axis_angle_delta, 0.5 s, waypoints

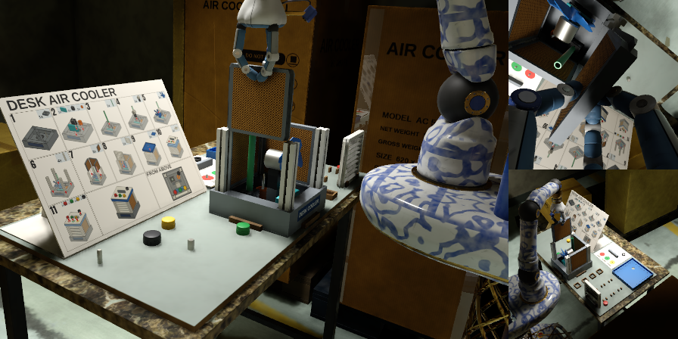R 412 227 333, 0 -5 -100, -8 100 -5, 10, tips 0 -21 146, 5 5 145, -9 5 144. Base. Camera -36 998 437, 48 -82 -32, -85 -52 6

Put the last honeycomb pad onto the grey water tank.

position: 0.0 0.0 -1.2; rotation: -0.14 -0.88 -0.45 0.1; gripper: 0.0; thumb: 0.0 1.9 -0.9; index: -0.4 -1.5 -0.7; middle: 0.0 -1.0 -0.3
